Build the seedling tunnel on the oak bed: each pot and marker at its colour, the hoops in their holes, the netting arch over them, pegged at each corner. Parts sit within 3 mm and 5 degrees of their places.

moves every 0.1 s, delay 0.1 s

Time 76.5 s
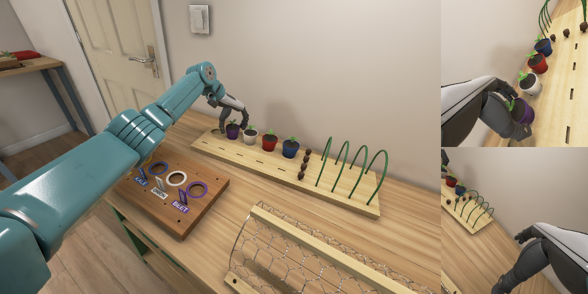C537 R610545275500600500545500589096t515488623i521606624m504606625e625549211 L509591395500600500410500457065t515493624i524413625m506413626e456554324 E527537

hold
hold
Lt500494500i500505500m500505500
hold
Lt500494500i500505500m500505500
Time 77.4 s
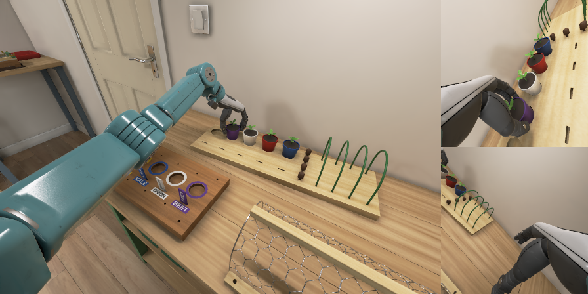C537 R610545275500600500545500589096t515488623i521606624m504606625e624549211 L509591395500600500410500457049t515485624i524422625m506422626e456554324 E527537

Lt500496500i500505500m500506500
Lt500501500i500505500m500502500
Lt500497500i500501500m500501499
Lt500492499i499502499m500502498
Lt501487498i499503499m500504498
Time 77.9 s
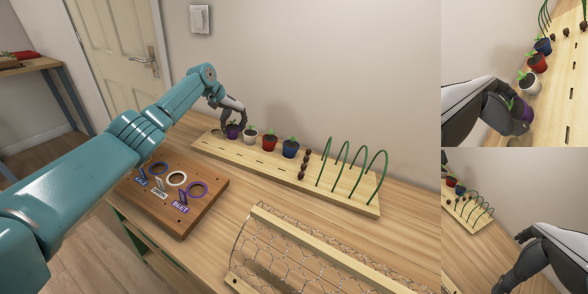C537 R610545275500600500545500589096t515488623i521606624m504606625e624549211 L509591395500600500410500457045t515485624i524426626m506425625e456554324 E527537

L500496500
L500487500t501489499i500506499m500506499
L499478498
L498472495t500490499
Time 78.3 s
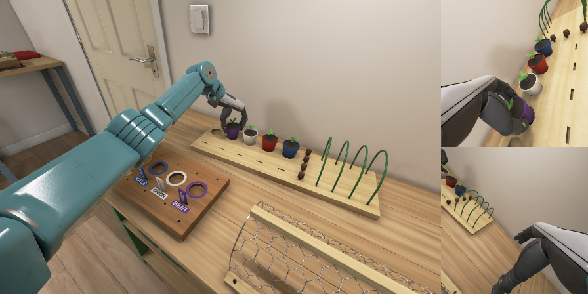C537 R610545275500600500545500589096t515488623i521606624m504606625e624549211 L509589395500600500410500457042t515482624i524425625m506425625e456553324 E527537

L496472491500501500500
L493474484
L490480476
L488487470499501500500e468518499
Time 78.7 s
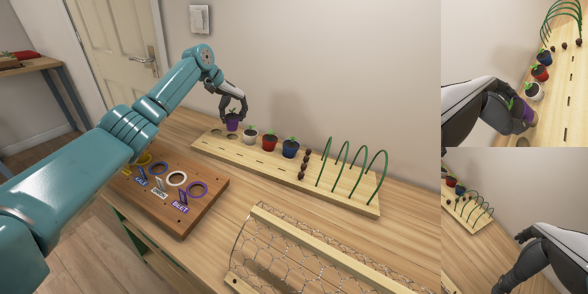C537 R610545275500600500545500589096t515488623i521606624m504606625e624549211 L508577391500600500409500458042t515483624i524426625m506426625e451552325 E527537

L486494465
L484501461499501500500
L483506458
L481509455499501500500
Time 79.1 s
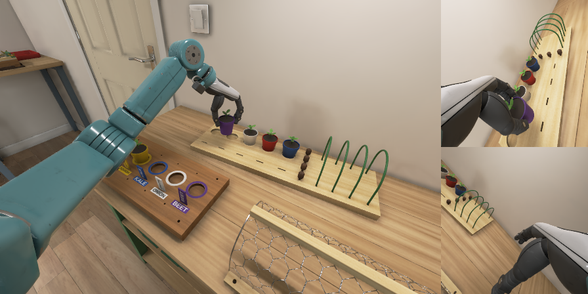C537 R610545275500600500545500589096t515488623i521606624m504606625e624549211 L502574377500600500409500459042t515483624i524426625m506426625e437561324 E527537

L481511454499502500500
L481512453
L481512453499501500500
L480511453499501500500
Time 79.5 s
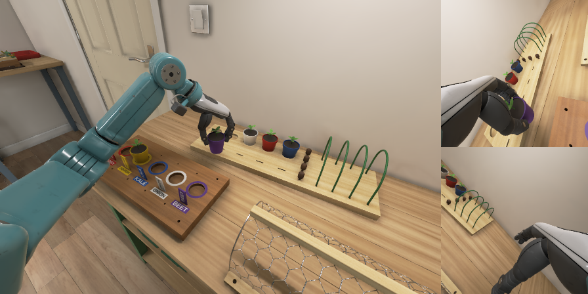C537 R610545275500600500545500589096t515488623i521606624m504606625e624549211 L493578355500600501408500460042t515483624i524426625m506426625e418571316 E527537

L481511454499502500500
L482510456
L485509463
L489506474499501500500
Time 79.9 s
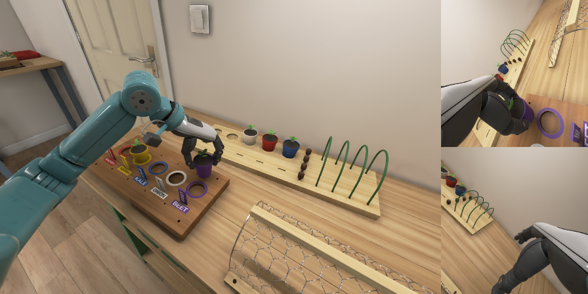C537 R610545275500600500545500589096t515488623i521606624m504606625e624549211 L486582338500600501408500462042t515483624i524426625m506426625e407573309 E527537

L494503485
L498502494
hold
hold
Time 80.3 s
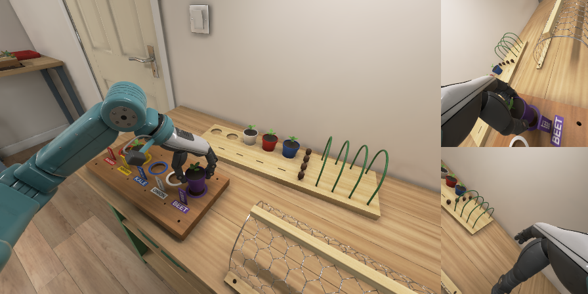C537 R610545275500600500545500589096t515488623i521606624m504606625e624549211 L483584330500600500407500463042t515483624i524426625m506426625e401573305 E527537

L500499500
hold
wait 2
L499503500499500500500
L499506500
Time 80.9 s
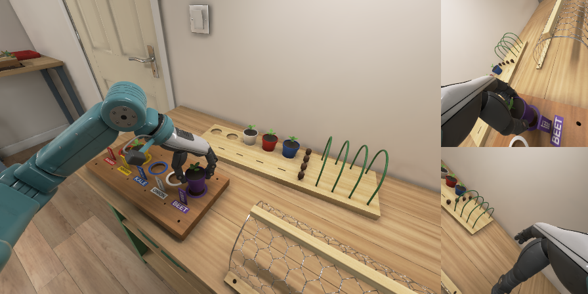C537 R610545275500600500545500589096t515488623i521606624m504606625e624549211 L483584330500600500407500463042t515483624i524426625m506426625e401573305 E527537

L499507500
L499507500
L500506500
L500506500
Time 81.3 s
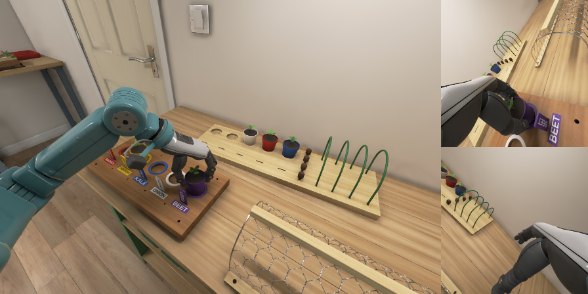C537 R610545275500600500545500589096t515488623i521606624m504606625e624549211 L483587330500600499407500463042t515483624i524426625m506426625e400574304 E527537

L500505500
L500504500
hold
hold
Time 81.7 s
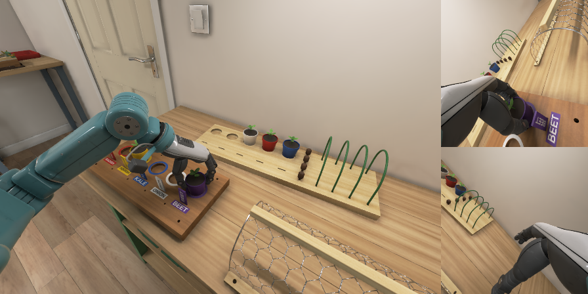C537 R610545275500600500545500589096t515488623i521606624m504606625e624549211 L483589330500600499407500463042t515483624i524426625m506426625e399574303 E527537

hold
Lt500495500i499503500m500502500
Lt500499500i500501500m500501500
Lt500501500i500499500m500499500
Lt500501500i500498500m500498500
Lt500502500i500497500m500497500
Lt500503500i500497500m500497500
Lt500508500i500492500m500492500
Li500491500m500491500
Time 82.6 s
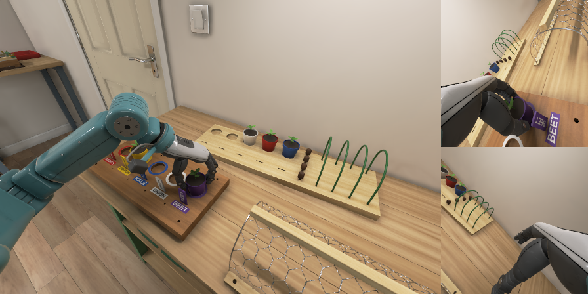C537 R610545275500600500545500589096t515488623i521606624m504606625e624549211 L483589330500600499407500463048t515486625i524422625m506422625e399574303 E527537

hold
hold
hold
hold
L500496500
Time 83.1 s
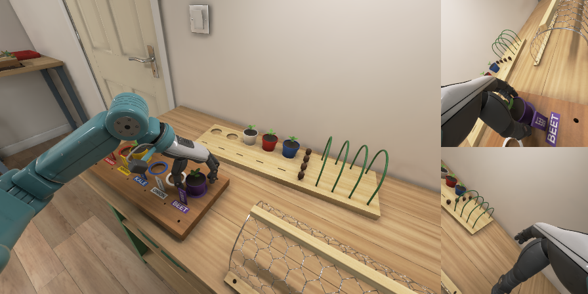C537 R610545275500600500545500589096t515488623i521606624m504606625e624549211 L483589330500600499407500463064t515492625i524414625m506414625e399574303 E527537

L500487500i499500500
L500477500
L500470500
L502471503
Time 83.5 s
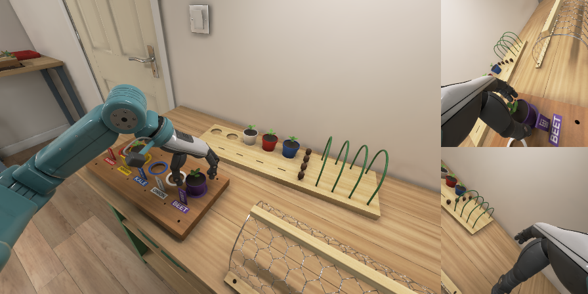C537 R610545275500600500545500589096t515488623i521606624m504606625e624549211 L483584330500600499407500463064t515493625i524414625m506413625e401572305 E527537

L506478508
L513486516500499500500
L521492527
L527496536500499500500
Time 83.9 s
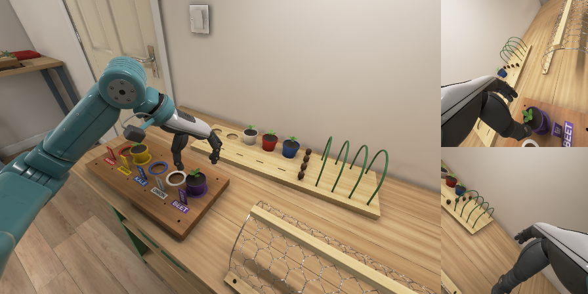C537 R610545275500600500545500589096t515488623i521606624m504606625e625549211 L485574333500600499407500462065t515493625i523414625m506413625e407569311 E527537

L530498540500499500500
L531499542501498500500
L531500542
L532501542
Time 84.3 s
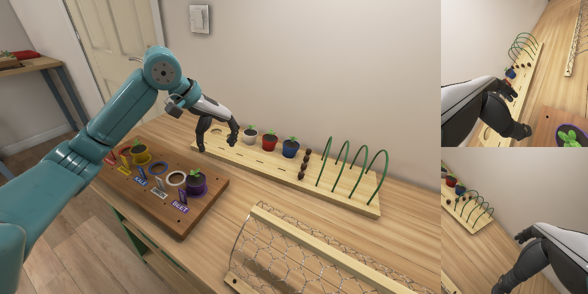C537 R610545275500600500545500589096t515488623i521606624m504606625e624549211 L497573350500600499408499460065t515493625i523414625m506413625e423568319 E527537

L532501542501499499500
L531502542501498499500
L531502543
L531503542502498500500
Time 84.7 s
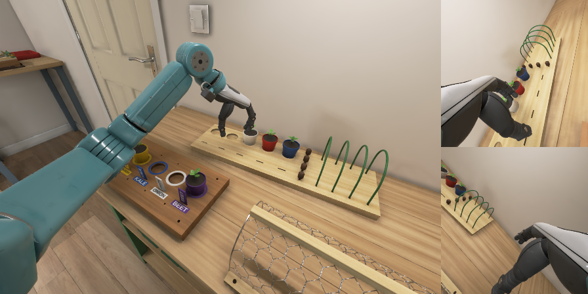C537 R610545275500600500545500589096t515488623i521606624m504606625e624549211 L511573367500600498409499459065t515493625i523414625m506413625e440562323 E527537

L529505539
L523507531
L515509521501499499500
L508508512
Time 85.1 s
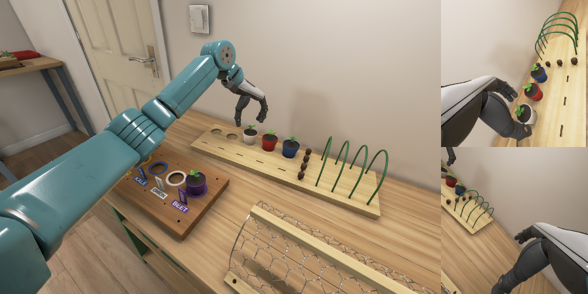C537 R610545275500600500545500589096t515488623i521606624m504606625e624549211 L522575383499600499409499458065t515493625i523414625m506413625e458552324 E527537

L503505505501499500500
hold
hold
hold
